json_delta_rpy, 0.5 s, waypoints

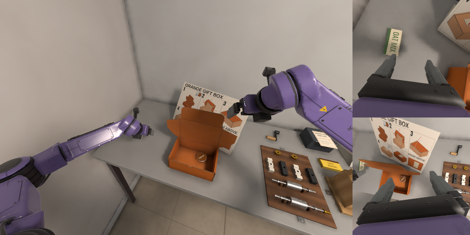R 556 -128 365, 56 13 -82, 23 -97 0, 94. L 607 313 107, 58 3 -81, 6 -100 0, 77. Base. Camera 132 20 683, 73 17 -66, 23 -97 0

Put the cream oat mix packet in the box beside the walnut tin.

{"right": {"position": {"x": 0.3, "y": -0.1, "z": -0.1}, "rotation": {"roll": 0.0, "pitch": 0.0, "yaw": -0.9}}, "left": {"position": {"x": 61.8, "y": 81.8, "z": -37.3}, "rotation": {"roll": 0.1, "pitch": -0.4, "yaw": 0.5}, "grip": 0.86}, "base": {"forward": -0.4, "left": 0.0, "turn_left": 0.0}}
